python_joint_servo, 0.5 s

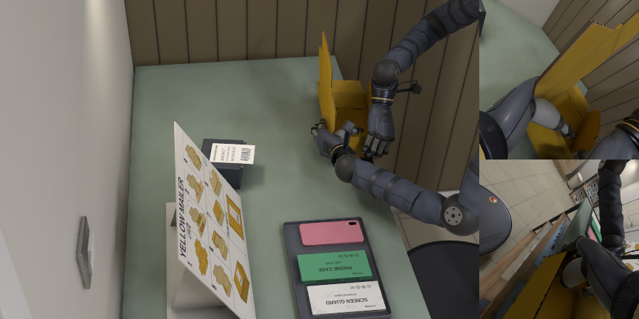R joints 33 32 -68 111 58 -59 -54, 369 -3 820, 28 6 -96, -37 93 -6, 4, tips 16 37 121, 22 57 123, 4 55 123, -12 57 120, -28 62 110. L joints 16 24 -42 85 105 -36 6, 466 -35 869, -31 -93 -21, -95 29 13, 96, tips 15 9 123, 21 -104 125, 4 -107 125, -12 -107 122, -28 -105 102. Torso joints 754. Base. Camera 419 1451 2017, 17 -74 -65, -98 -21 -1
right.servo_j([0.577, 0.566, -1.192, 1.930, 1.008, -1.023, -0.945])
right.gripper.move(0.004)
right.move_thumb(0.016, 0.037, 0.121)
right.move_index(0.022, 0.057, 0.123)
right.move_middle(0.004, 0.055, 0.123)
right.move_ring(-0.012, 0.057, 0.120)
right.move_little(-0.028, 0.062, 0.110)
left.servo_j([0.285, 0.417, -0.726, 1.482, 1.831, -0.623, 0.102])
left.gripper.move(0.096)
left.move_thumb(0.015, 0.009, 0.123)
left.move_index(0.021, -0.104, 0.125)
left.move_middle(0.004, -0.107, 0.125)
left.move_ring(-0.012, -0.107, 0.122)
left.move_little(-0.028, -0.105, 0.102)
torso.move(0.754)
base.move(0.000, 0.000, 0.000)

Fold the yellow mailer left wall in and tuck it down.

right.servo_j([0.580, 0.565, -1.191, 1.931, 1.008, -1.026, -0.943])
right.gripper.move(0.000)
right.move_thumb(0.018, 0.062, 0.110)
right.move_index(0.019, 0.034, 0.115)
right.move_middle(0.005, 0.036, 0.117)
right.move_ring(-0.012, 0.055, 0.119)
right.move_little(-0.028, 0.049, 0.109)
left.servo_j([0.286, 0.420, -0.727, 1.487, 1.828, -0.622, 0.105])
left.move_thumb(0.013, 0.010, 0.122)
left.move_index(0.021, -0.106, 0.124)
